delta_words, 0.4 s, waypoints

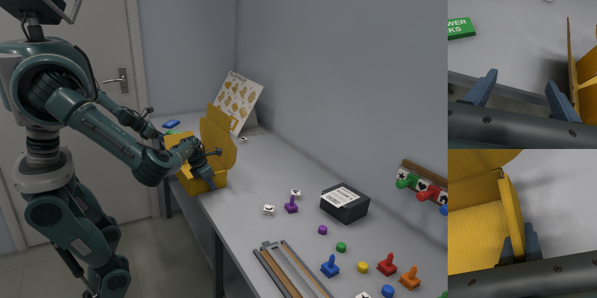R -44 675 1039, 36 92 16, 43 -2 -90, 9. L -276 618 1359, 70 63 33, 45 -3 -89, 75. Base. Camera 1456, 0 44 90, 100 0 0

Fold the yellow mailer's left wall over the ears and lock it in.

R right 1 down 12 tipnear 1 tipright 3 close 9 L right 27 up 43 near 48 tipnear 9 cw 1 tipleft 12 open 1 B500500500
